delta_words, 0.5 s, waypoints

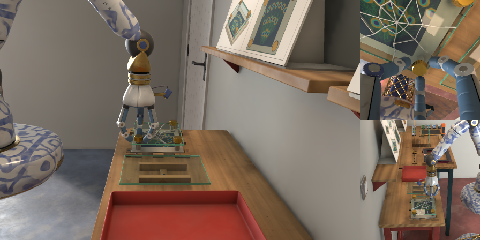R -102 288 784, 0 100 0, 5 0 -100, 34, tips 0 -25 147, 22 13 147, -22 13 147. Base. Camera 342, 2 29 96, 100 -6 0

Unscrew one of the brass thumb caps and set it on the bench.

R near 1 cw 65 close 1t500501500i500500500m500500500 B500500500
